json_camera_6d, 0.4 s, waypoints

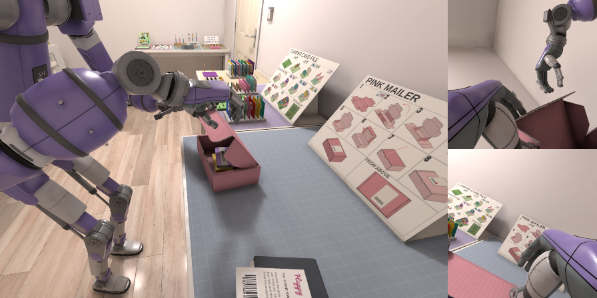R -1 -74 505, 31 57 76, 88 -48 0, 35, tips 15 22 124, 21 72 125, 4 72 125, -13 73 121. L -49 -116 670, 77 60 -19, -26 58 77, 48, tips 15 -15 125, 21 -78 126, 4 -78 125, -13 -79 122. Base. Camera 1214, 3 -83 -56
{"right": {"position": [-0.001, -0.074, 0.505], "rotation": [-0.368, -0.662, 0.653, 0.875, -0.483, 0.003], "gripper": 0.035, "thumb": [0.015, 0.022, 0.124], "index": [0.021, 0.072, 0.125], "middle": [0.004, 0.072, 0.125], "ring": [-0.013, 0.073, 0.121]}, "left": {"position": [-0.049, -0.116, 0.670], "rotation": [-0.577, 0.548, -0.606, -0.263, 0.577, 0.773], "gripper": 0.048, "thumb": [0.015, -0.015, 0.125], "index": [0.021, -0.078, 0.126], "middle": [0.004, -0.078, 0.125], "ring": [-0.013, -0.079, 0.122]}, "base": [0.000, 0.000, 0.000]}

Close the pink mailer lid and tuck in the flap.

{"right": {"position": [-0.026, -0.111, 0.567], "rotation": [-0.362, -0.614, 0.702, 0.886, -0.461, 0.054], "gripper": 0.035, "thumb": [0.015, 0.022, 0.124], "index": [0.021, 0.072, 0.125], "middle": [0.004, 0.072, 0.125], "ring": [-0.013, 0.073, 0.121]}, "left": {"position": [-0.049, -0.114, 0.671], "rotation": [-0.577, 0.548, -0.605, -0.266, 0.575, 0.774], "gripper": 0.045, "thumb": [0.015, -0.016, 0.124], "index": [0.021, -0.078, 0.125], "middle": [0.004, -0.076, 0.125], "ring": [-0.013, -0.079, 0.121]}, "base": [0.000, 0.000, 0.000]}
